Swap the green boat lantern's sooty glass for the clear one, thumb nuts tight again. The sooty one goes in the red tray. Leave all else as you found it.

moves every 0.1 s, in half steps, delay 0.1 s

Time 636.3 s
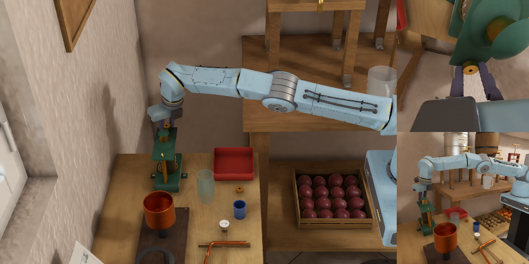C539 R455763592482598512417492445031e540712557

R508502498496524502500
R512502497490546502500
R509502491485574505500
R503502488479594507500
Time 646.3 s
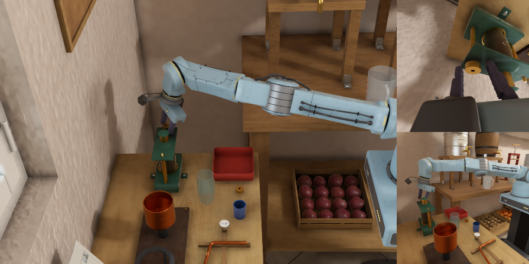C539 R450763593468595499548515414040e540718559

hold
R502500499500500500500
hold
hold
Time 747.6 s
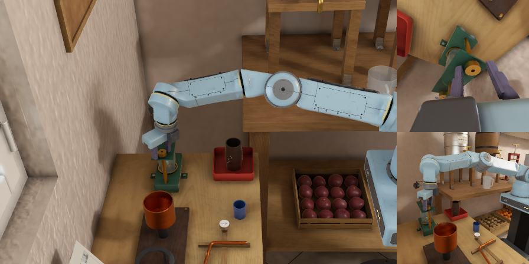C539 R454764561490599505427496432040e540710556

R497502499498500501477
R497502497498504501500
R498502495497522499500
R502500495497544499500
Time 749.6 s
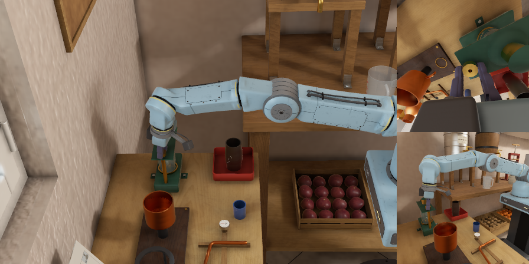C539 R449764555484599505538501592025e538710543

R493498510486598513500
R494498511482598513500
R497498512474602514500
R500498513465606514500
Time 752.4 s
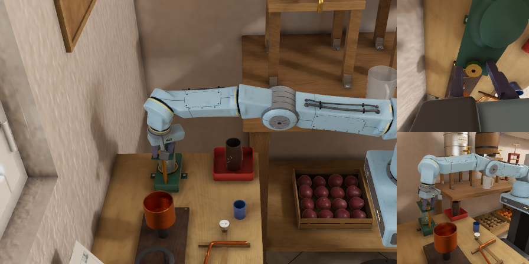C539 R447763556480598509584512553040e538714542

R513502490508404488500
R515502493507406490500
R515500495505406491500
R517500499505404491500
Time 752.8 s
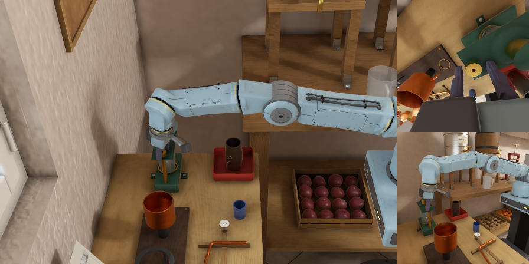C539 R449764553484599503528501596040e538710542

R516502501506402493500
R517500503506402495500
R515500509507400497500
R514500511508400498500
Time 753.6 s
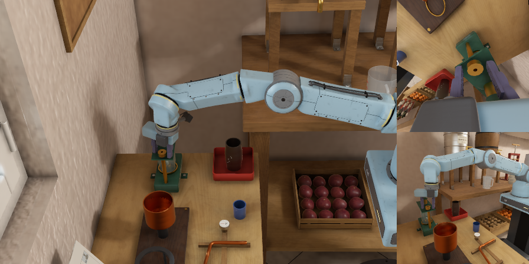C539 R456764556493600500407493536040e540706549

R499500518513394499500e503512531
R495500518511396499500e505516531
R492498512509412500500e500518520
R490498507505436502500
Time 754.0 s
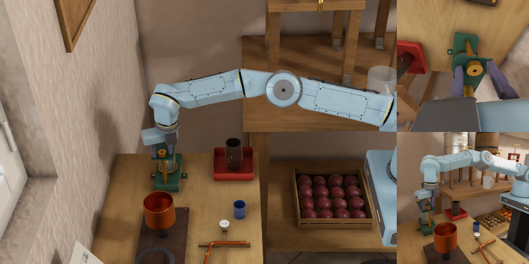C539 R455764560492600504409494458040e541708556

R492500502503464501500
R498500501503486501500
hold
hold
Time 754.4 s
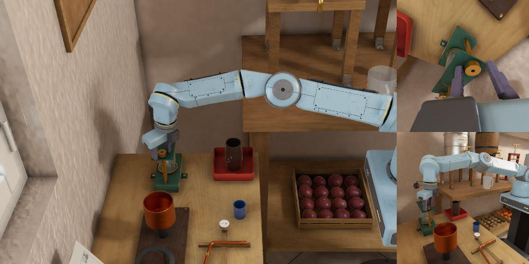C539 R454764561490599504427496432040e540710556

R495500498499502498477
R493500494499504498500
R497502493497520499500
R502500495496544500500
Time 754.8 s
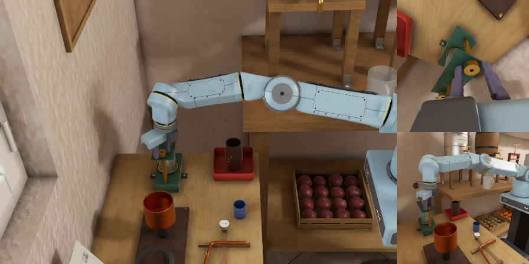C539 R453764560491599504426496433027e539713554

R503500492494574501500
R504502489489598501500e499492483
R503502488486608502500e497488479
R500502487484618503500e497486479
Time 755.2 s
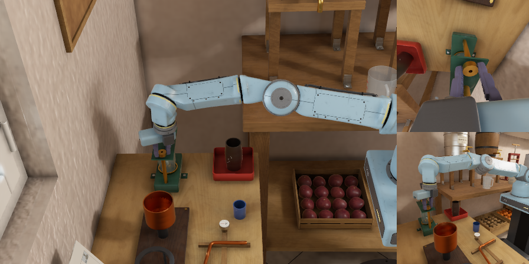C539 R454764559493600504403494475025e539713551

R497500488486614502500e500492480
R496500491487610501500e500494480
R494500492490604502500e501492482
R493500494493598503500e501490484
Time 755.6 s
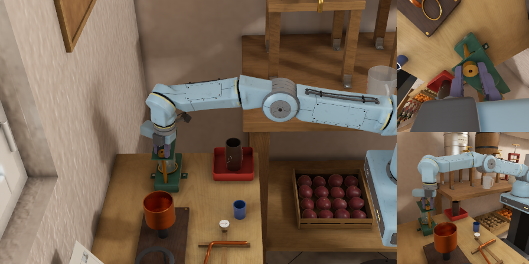C539 R453764556492600498419494558025e538712547

R491500495494598505500e499488487
R490500498494596505500e500492487
R491500500494596505500
R490500502494594507500
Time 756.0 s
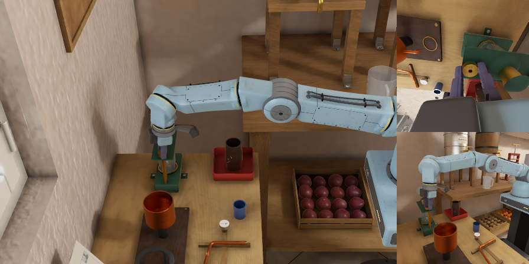C539 R451764555487599500479498598025e538710544

R491500504494592507490
R492500506493594510500
R490498507492596512500
R491498509488596512500
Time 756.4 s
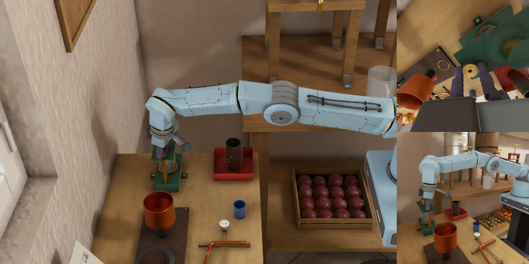C539 R449764555483598506547502588025e538709540

R493498510484600514500
R494498511478602514500
R497498512469604514500
R500498513462604513500
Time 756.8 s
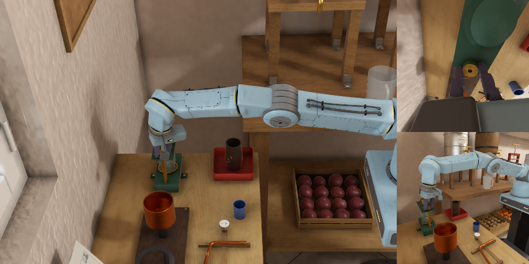C539 R448764557481598510593515533026e538711539

R502498514458604508500
R504500514462600504500
R506500513471592498500
R506500508480572496500
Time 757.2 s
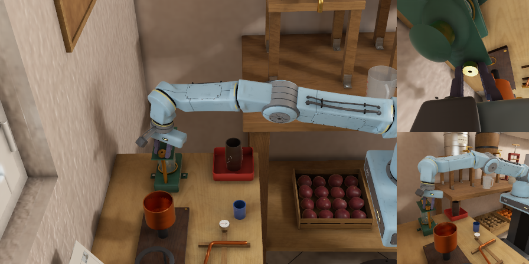C539 R448764559478598497587518454026e538710543

R505500506489550496500
R502500505495526498514
R500498504
R495498504503492501500
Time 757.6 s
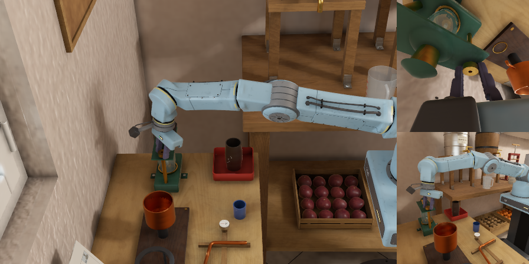C539 R449764560479598495562510422029e538711544

R490498502506472504500
R489500501512446503500
R490496493521418503500
R493496485532402503500
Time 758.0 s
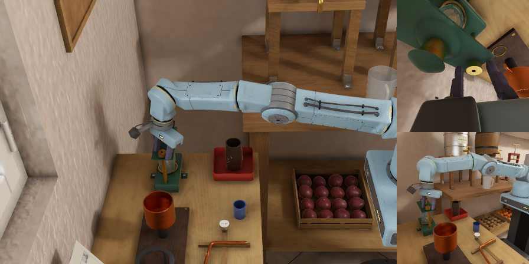C539 R447763561479598496577514437040e538716547

R496496482539400500500
R500500480539400493500
R501506484533400490500
R504506485525400488500
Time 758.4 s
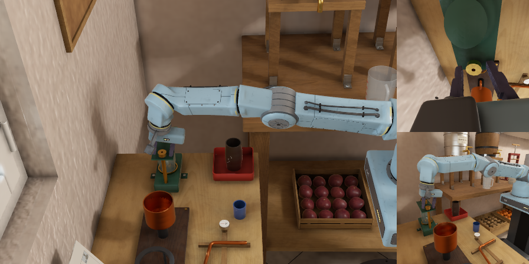C539 R446763557479598507597520510040e537716543

R509502485519400489500
R512504488513404490500
R513502490508404490500
R514500492506404489500
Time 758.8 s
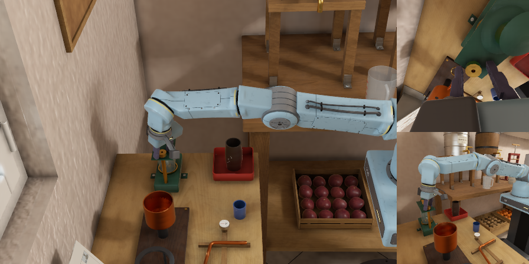C539 R448764555482598507564506576040e538712540

R515502495507402490500
R516500497506404493500
R517500499506404493500
R515502504506404495500
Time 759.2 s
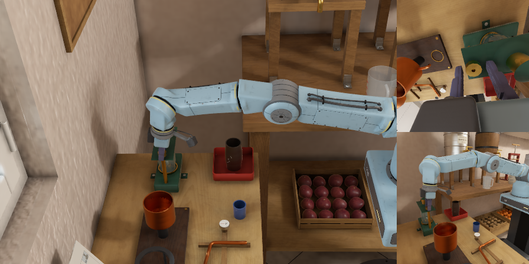C539 R451764553486599501497499600040e539709542

R514500507506402495500
R515498509507404497500
R512502512510402498500
R509500516511400499500
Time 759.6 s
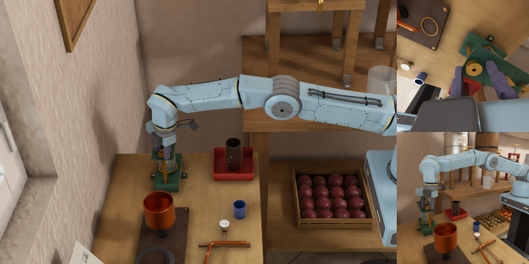C539 R454764554491600498431495572040e539707544

R506502517513400499500
R503500516513398499500
R500500515513398499500
R497500517513398499500
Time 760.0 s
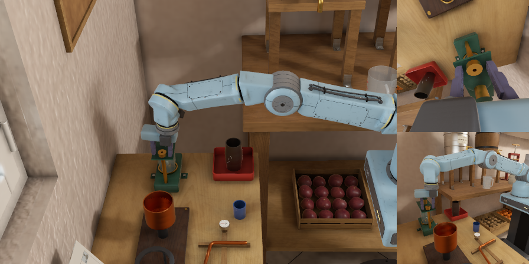C539 R456764558493600501400493504040e540706547

R494500516511406499500
R491500509507424501500
R493500503503450501500
R496500502502476499500
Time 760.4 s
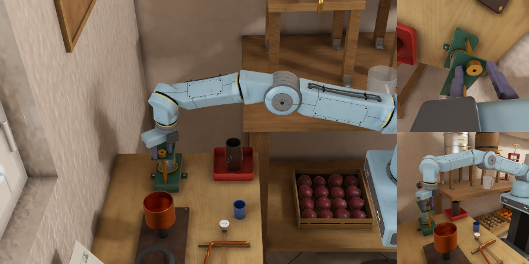C539 R455764561491599504420495440040e540707548

hold
hold
hold
R497500497500500500477
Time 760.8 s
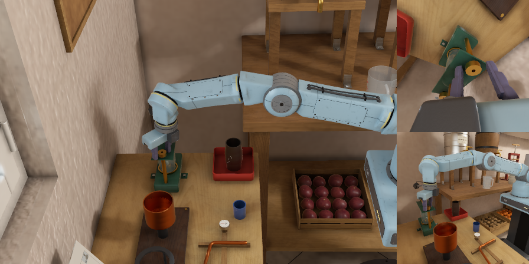C539 R454764561491599504427496432040e539709549

R495500494498504501500
R497500493498520501500
R502500495496542500500
R504500494493570499500
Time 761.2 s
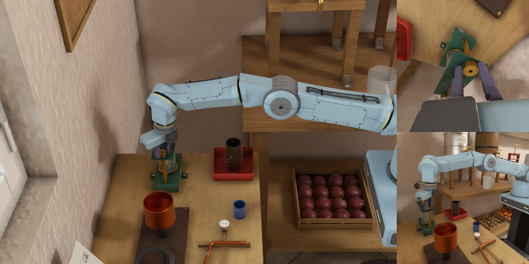C539 R453764560491600504420495440026e539711548

R505500491491592500500
R502500490489600501500
R499500489487600501500
R498500490486600504500
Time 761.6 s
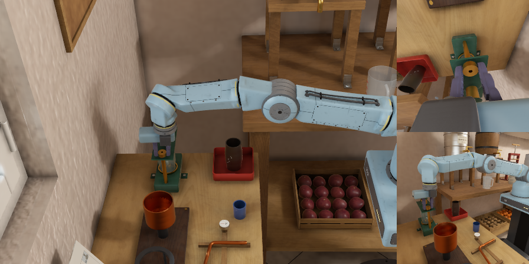C539 R454764558494600502400494504025e538712547

R496500491488598503500
R496500491490600502500
R495500494491598504500
R493500494493596503500
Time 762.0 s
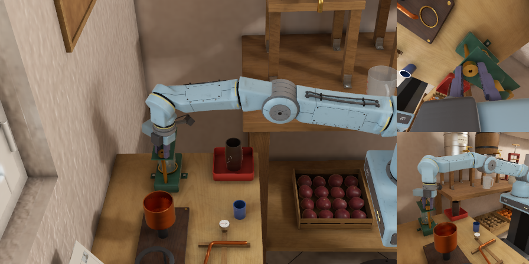C539 R453764556491600498429495570025e538712546

R491500495493596503500
R490500498494596505500
R491500500494594507500
R490500502494594507500
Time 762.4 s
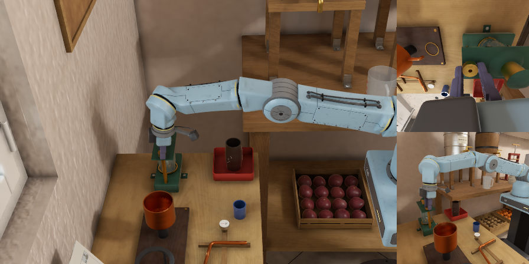C539 R451764555486599500493499600025e539710544

R490500502494594507500
R491500504493594510500
R492498506492594512500
R493498508488598512500
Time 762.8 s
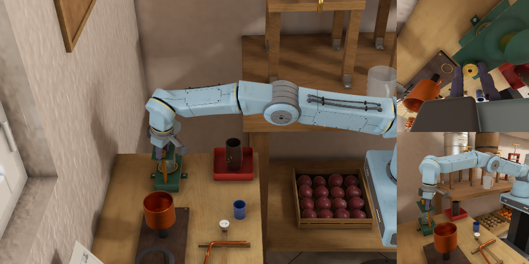C539 R449764555482598508559504581025e538710540

R493498510482600515500
R494498511474602516500
R497498512465604514500
R500498513460606509500
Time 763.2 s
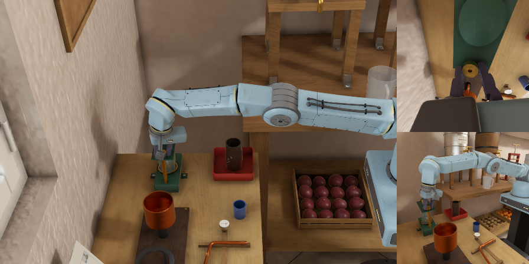C539 R447764557480598508597518518026e538711539

R502500514459606506500
R506500513463606501500
R508502512472606495500
R509502511479602492500
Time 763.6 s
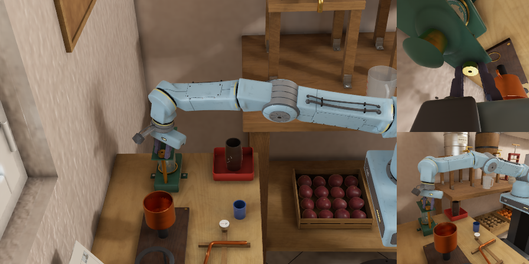C539 R448764560479598496578515439026e538711544

R510500508485600491500
R511500506490600492500
R511498504492596493500
R510498502493590494500
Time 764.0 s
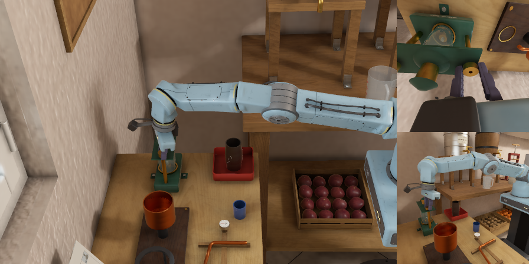C539 R450764561484599499517502401026e538712543

R507498501496568495500
R505500502497542497514
R503500503497524499500
R502500504500510500500
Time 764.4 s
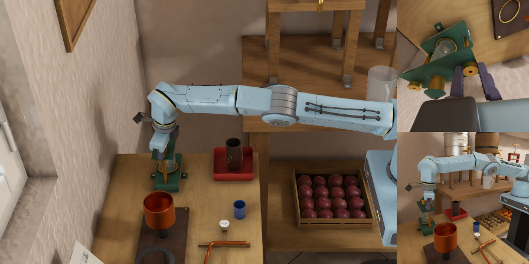C539 R452764561487599502474499403028e538713541

hold
R499500498
hold
hold
R502494504
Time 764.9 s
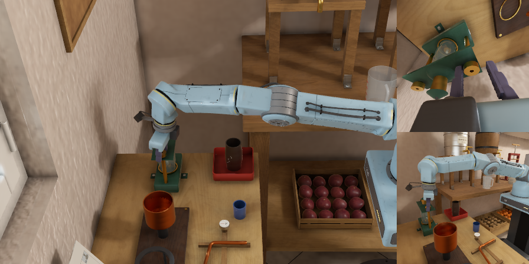C539 R452764561487599503472499404040e538712541

R504484509
R505472506500494500500
R507468501499482498500
R516472497499458498500
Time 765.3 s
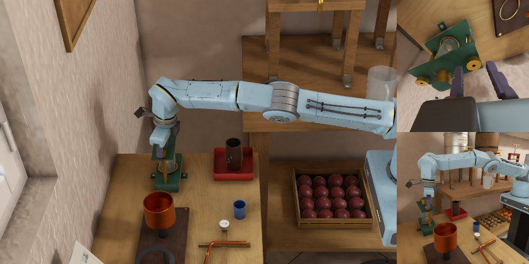C539 R453760562487599502476499403040e538710542

R527482496499434498500
R536486492501416497500
R539488493500408496500
R541486494500400496500
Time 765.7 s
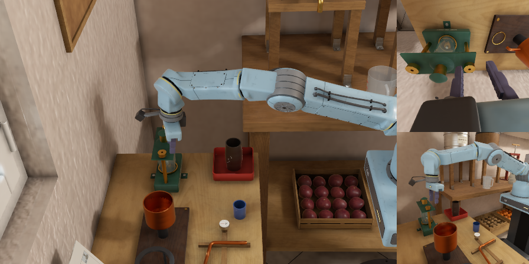C539 R459756561489599496527499404040e541699539

R542486496501398497500
R544486495503398497500
R544486495503398497532
R543486498504400498500
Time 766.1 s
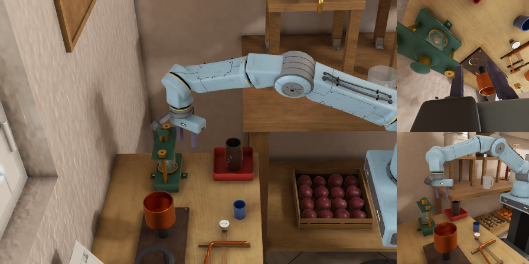C539 R468753560496600493587500450040e546688541

R541486499504400498500
R542486496504398498500
R543486498503398501500
R541486499503398503500
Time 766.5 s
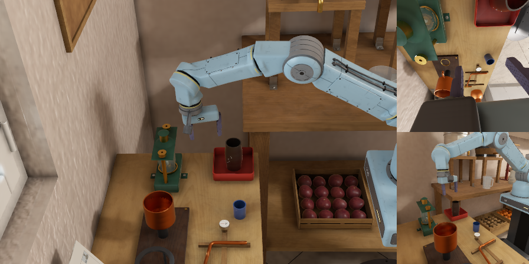C539 R477750559502600495597500524072e551678542

R540486497503398503500
R540486495503398501500e535456524
R539486498501402502500e536458525
R534488498500414504500e533464520
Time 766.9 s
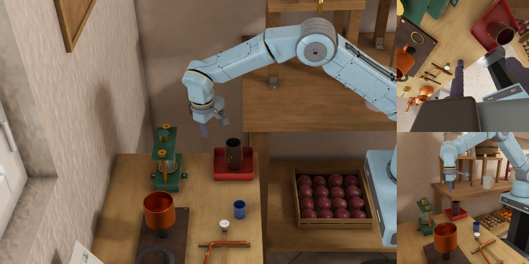C539 R486747559502600499553500585072e559668546

R529490496499430503500
R521492497501450502500
R511494499501470502500
R504498498500486500500
